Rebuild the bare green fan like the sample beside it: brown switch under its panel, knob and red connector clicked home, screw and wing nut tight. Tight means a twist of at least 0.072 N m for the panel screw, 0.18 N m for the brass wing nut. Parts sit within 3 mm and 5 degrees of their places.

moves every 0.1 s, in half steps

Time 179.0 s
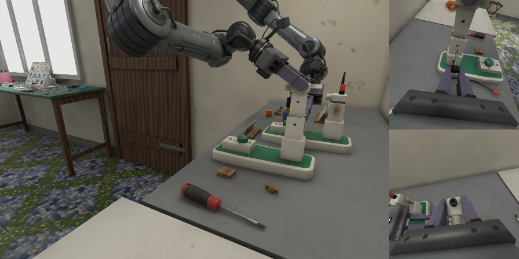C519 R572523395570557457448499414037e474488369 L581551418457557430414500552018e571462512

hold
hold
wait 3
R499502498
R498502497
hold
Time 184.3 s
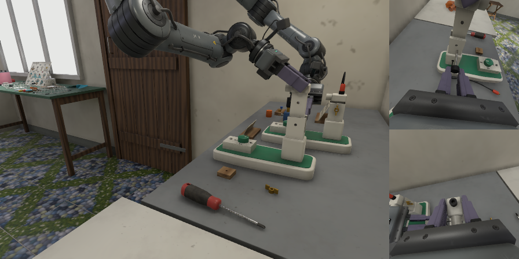C519 R572524395569558456447500415037e474488370 L581551418457557430414500552018e571462512

R499504498
R499508498
R499510498
R500510500
R500510500
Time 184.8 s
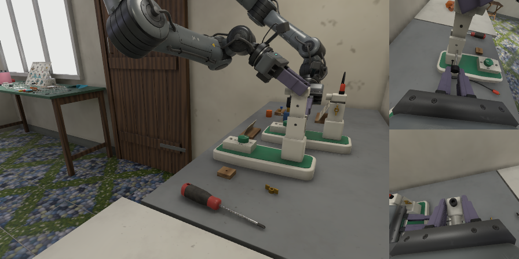C519 R572526395569557456447500415037e473489370 L581551418457557430414500552018e571462512

R500512500
R500512500
R500510500
R500510500
R500510500
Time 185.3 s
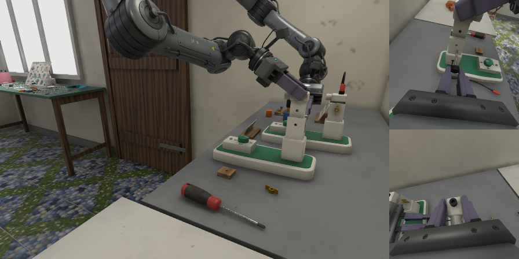C519 R572529395569558456447499415037e472489371 L581551418457557430414500552018e571462512

R500510500
R500510500
R500510500
R499510498
R500510500
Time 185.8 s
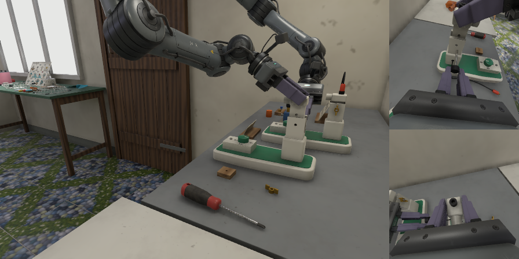C519 R572532395569558456447500415037e471490371 L581551418457557430414500552018e571462512

R500510500
R500510500
R500510500
R500510500
R498508501
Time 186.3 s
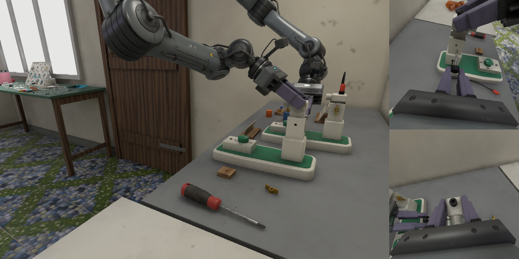C519 R572535395569558456447499415037e470490372 L581551418457557430414500552018e571462512

hold
R500502500
R500504500
hold
R500506500
R500508500
R500510500
R497512500
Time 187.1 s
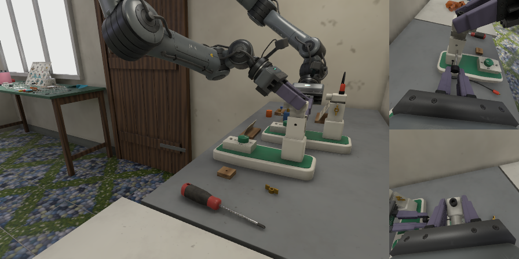C519 R572535394569558456447500415037e470490372 L581551418457557430414500552018e571462512

R498500501
hold
hold
hold
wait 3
R500498500
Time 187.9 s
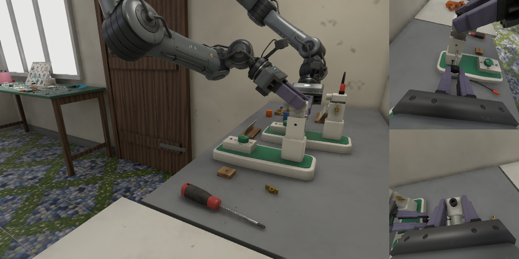C519 R572535395569558456447499415037e470490372 L581551418457557430414500552018e571462512

R500496500
hold
R503498498
R503500498
R502502499
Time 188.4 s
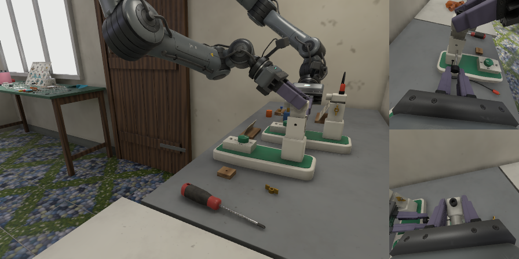C519 R572535394569558456447499415037e470490372 L581551418457557430414500552018e571462512

R497504500
R497504500
R500504500
hold
R500506500
hold
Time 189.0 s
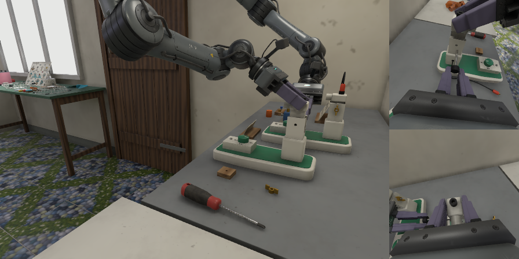C519 R572535394569558456447500415037e470490372 L581551418457557430414500552018e571462512

R500500500
hold
hold
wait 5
R502502499499502498500
R503502498
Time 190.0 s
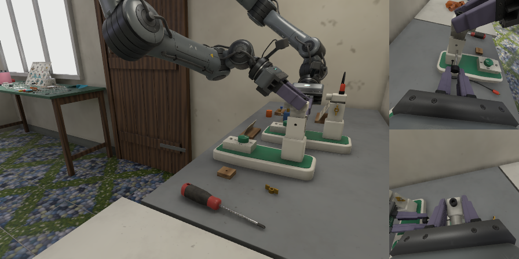C519 R572535394569557456446500416037e470490372 L581551418457557430414500552018e571462512

hold
R503502498
hold
R500502500
R498502501
R497502502
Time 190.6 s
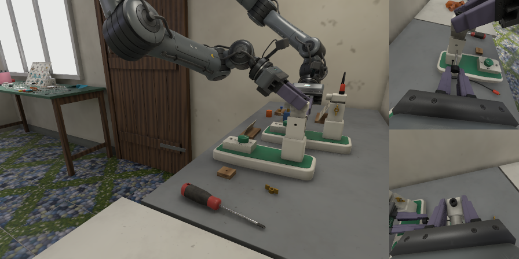C519 R572535394569557455446500416037e470490372 L581551418457557430414500552018e571462512

R495502504
hold
R495502504
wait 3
R500504500
hold
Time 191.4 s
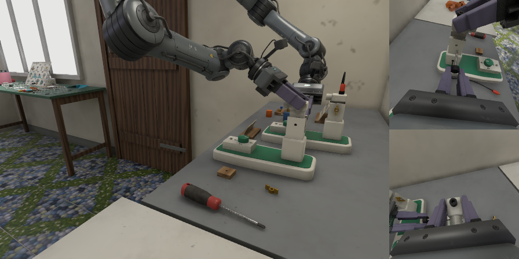C519 R572535394569557455446500416037e470490372 L581551418457557430414500552018e571462512

R502506499
hold
R502508499
R500510500
R500514500
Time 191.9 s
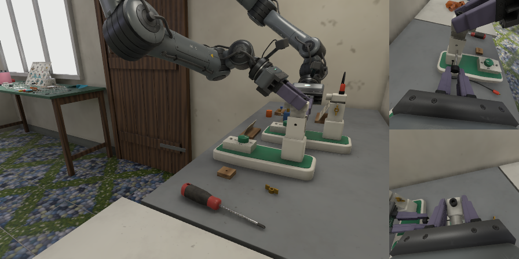C519 R572535394569557455446500416037e470490372 L581551418457557430414500552018e571462512

R498500501
hold
hold
hold
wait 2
R500496500499500498500
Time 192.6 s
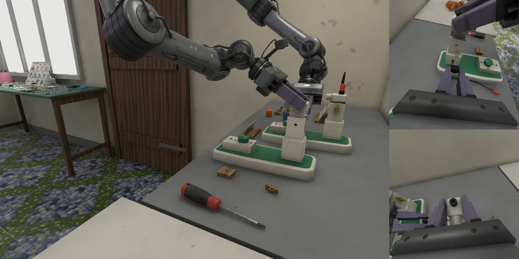C519 R572535394569557455446500416037e470490372 L581551418457557430414500552018e571462512

R500494500498500497500
R502496499498500497500
R502500499
R500502500
hold
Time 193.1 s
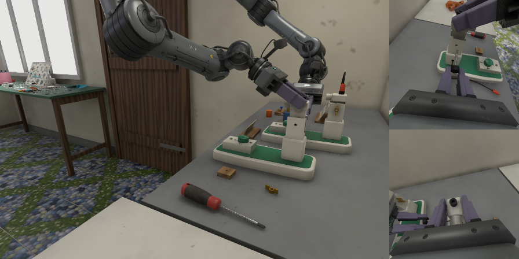C519 R572534394570555455446499416037e471490372 L581551418457557430414500552018e571462512

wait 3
R500502500
R500504500
hold
R500504500
R500506500
hold
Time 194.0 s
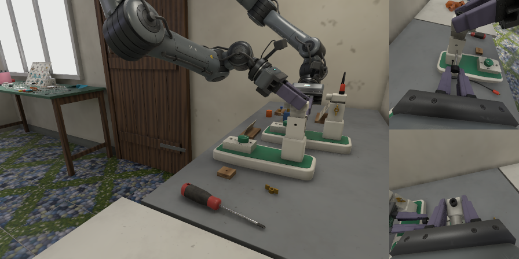C519 R572535394570555455446499416037e470490372 L581551418457557430414500552018e571462512

R500500500
R498500501
hold
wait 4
R502498499501500502500
R503496498504500505500
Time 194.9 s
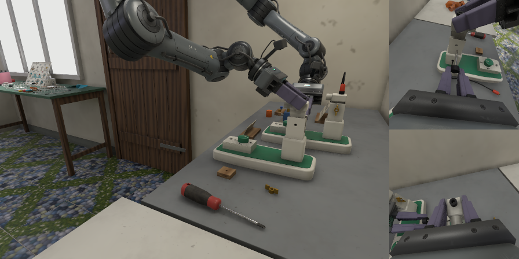C519 R572535394570555455446499416037e471490372 L581551418457557430414500552018e571462512

R506496495503500508500
R506500495503500508500
R503504498504500505500
R502506499
R502504499
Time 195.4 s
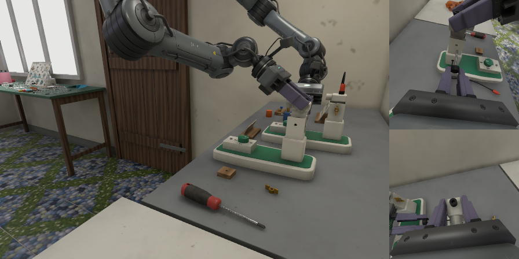C519 R573535393567560457446499416037e471490371 L581551418457557430414500552018e571462512

R503500498
R503500498
hold
R500500500498500497500
R497500502495500494500
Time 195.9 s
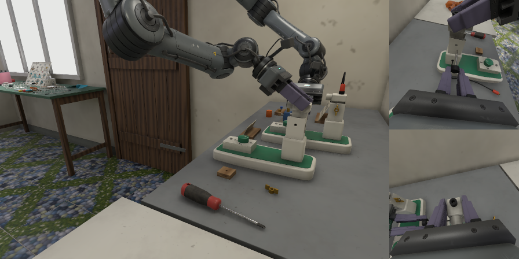C519 R573535393568560457446499416037e471490371 L581551418457557430414500552018e571462512

R495500504494500492500
R494502502495500491500
R494504502497500492500
R497504502
R498506501
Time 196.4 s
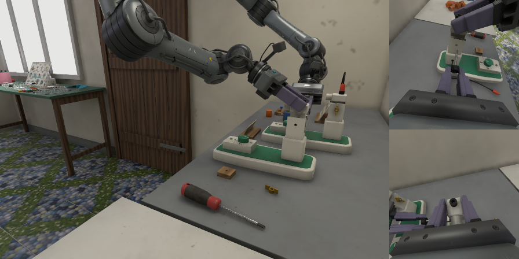C519 R572536394571553455446500416037e470490372 L581551418457557430414500552018e571462512

R498508501
R498508501
R498508501
R498506501
R500506500
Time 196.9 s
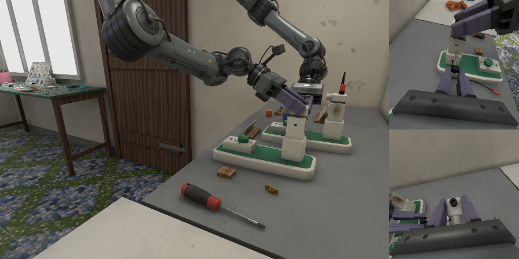C519 R572538394571553454446500416037e470491373 L581551418457557430414500552018e571462512

R500508500
R500500500
hold
hold
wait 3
L499500493
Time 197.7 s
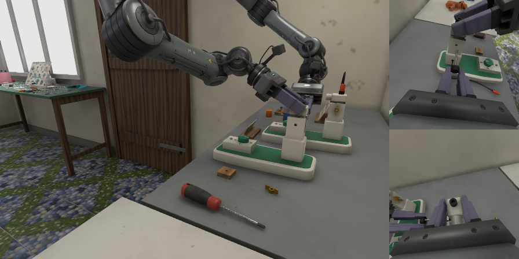C519 R572538394571554455446500416037e470491373 L581551418457557430414500552018e571462512

L497498487500502500500
L495498484e507494487
L496500485500502500500e507492487
L498498491
hold
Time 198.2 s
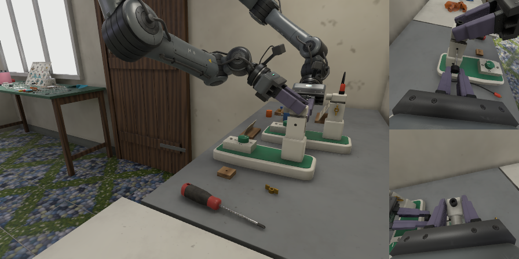C519 R572538394571554455446500416037e470491373 L580550414456557431415500553018e573461509

L500500500
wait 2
L499500498
hold
L496502495
L495502491
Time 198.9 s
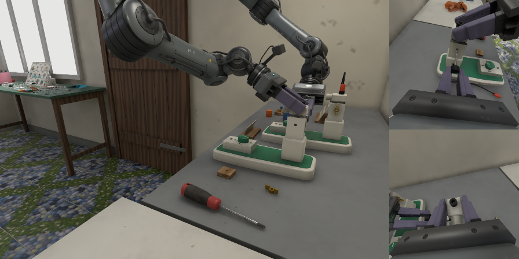C519 R572538394571554455446500416037e470491373 L580551414456557431415500553018e572461509

L494500489
L495498491
L494500492
L494500492
L494500492
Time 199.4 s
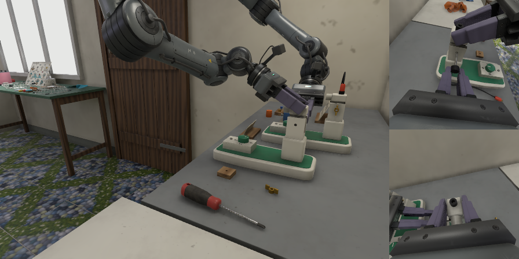C519 R572538394571554455446500416037e470491373 L578551411456557431415499553018e572462508

L495500491
L495500491
L495500491
L494500492
L493500491
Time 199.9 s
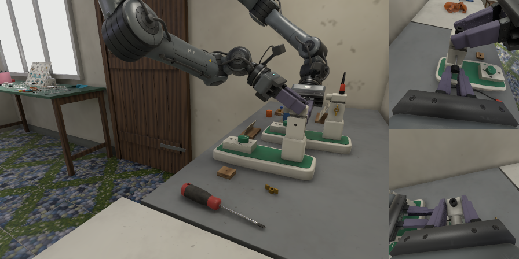C519 R572538394571554455446500416037e470491373 L577551409456557431415500553018e572462507

L494500489
L494500489
L492500486
L490498485
R502500506502500499500 L489498483
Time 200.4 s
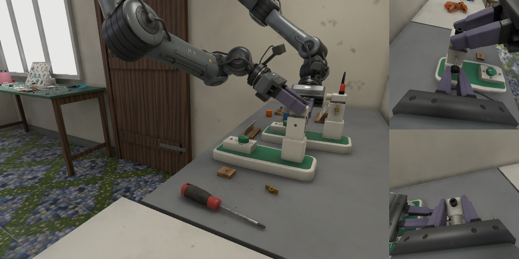C519 R572538393571554454446499416037e470491373 L576551407457558431415499553018e572462506

L487498480
R500500500500500500500 L500500500500500500500
hold
L500500503
hold
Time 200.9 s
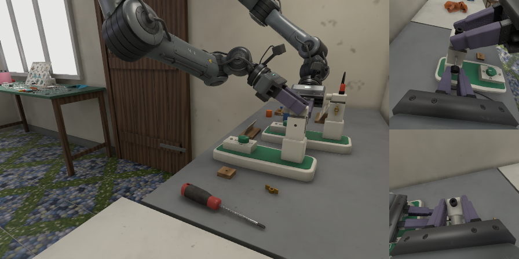C519 R572538393570554453446499416037e470491373 L576551407457558431415499553018e572462506

hold
hold
R500500500500500500510 L500500503498502501500
R500500500500500500506 L501500504
L500500503500500500500
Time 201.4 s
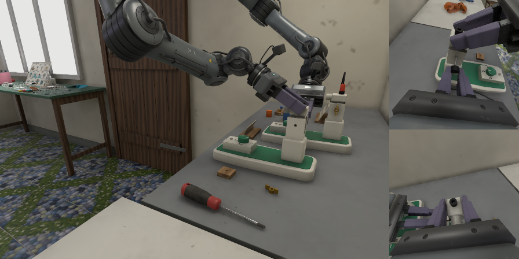C519 R572538393571554454446499416038e470491373 L576551408456557431415499553017e572462506

hold
hold
hold
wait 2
L500500500500502500500
L500500500500504500500
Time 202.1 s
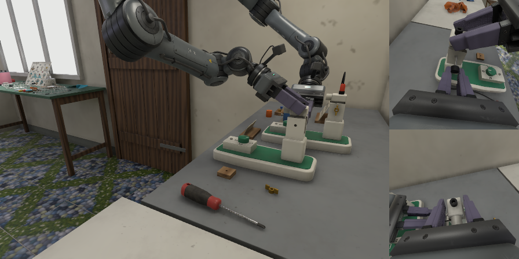C519 R572538393571554453446499416043e470491373 L576551408456558431415499553017e572462506

L499500496500504500500
L497500492
L494498492
L493498491
L492498486
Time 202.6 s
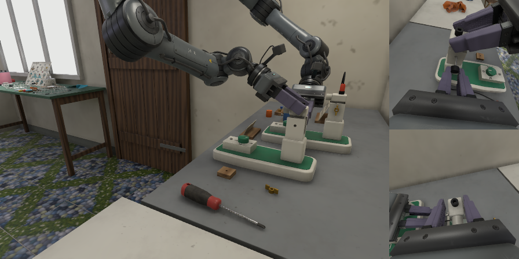C519 R572538393570553453446499416043e470491373 L576551407456558432416499554017e572462504

L490500485
L489500483
L486498483
L484498480
R500500500500500500500 L500500500500500500500
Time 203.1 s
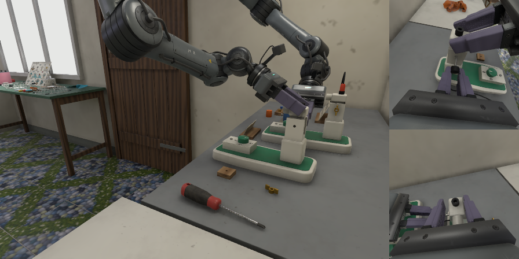C519 R571538392570554453445498416045e469491372 L575551405456559432416499554018e572462503

L500498503498502501500
hold
hold
hold
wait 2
L498498501
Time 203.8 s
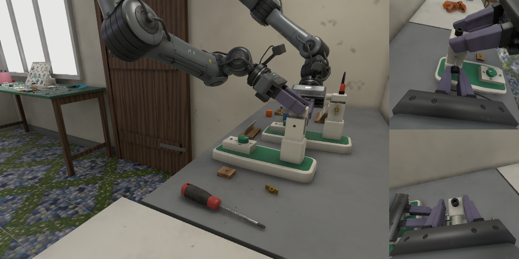C519 R571538392570554453445498416043e470491372 L575551405455558432416499554018e572462504

L500498503
L502498503498504501500
L501498502498506501500
L498498497500506500500
L495500494
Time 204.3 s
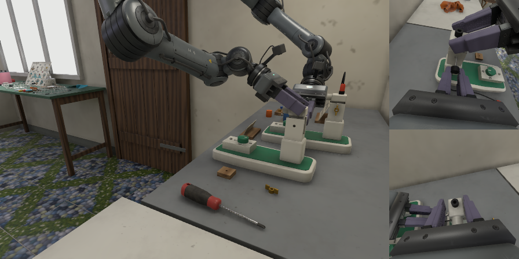C519 R571538392570554453445498416043e470491372 L576550405453558433418499557018e573461502

L493502491
L490502487
L488500484
L486500483
L485500481
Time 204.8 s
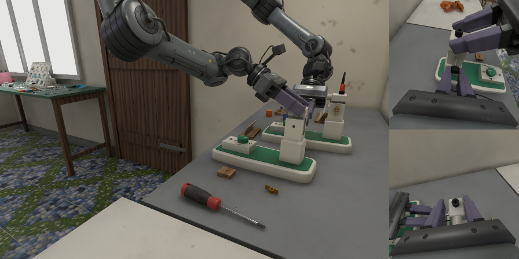C519 R571538391570554452445497417045e469491372 L575550404453558434418499557018e573462501

R500500500500500500500 L498500501
hold
hold
hold
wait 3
L496500501498504501500
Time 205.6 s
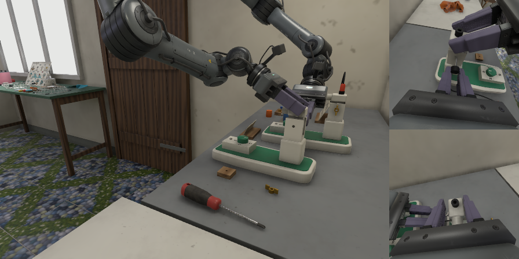C519 R571538391570554452445497417043e469491372 L575550404453558433418499557018e573462501

L496500501498506501500
L494500499e507490492
L496500498
L497500500500502500500
L499500498
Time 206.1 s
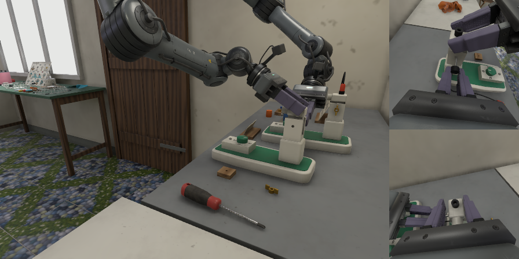C519 R571538391570554452445497417043e469491372 L575550405452558434419499559018e574460500

hold
L499498498
hold
L497496500
hold
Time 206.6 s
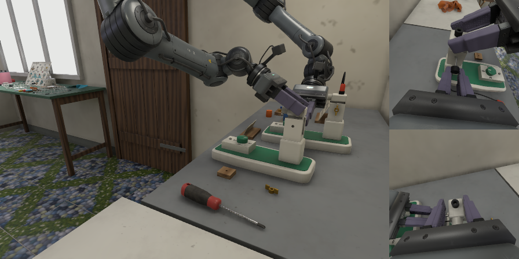C519 R571538391570554452445497417043e469491372 L575550405452558435419499559018e574460500

R501500502 L494498499
L494500499
L494502499
hold
L496504498
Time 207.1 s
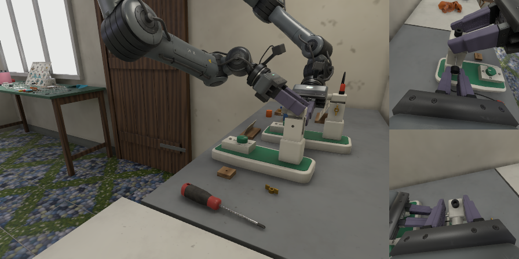C519 R571538391570554452445497417044e469491372 L575550405452558434419500559018e574460500

hold
L498502497
L495498494
L493498491
L490498487
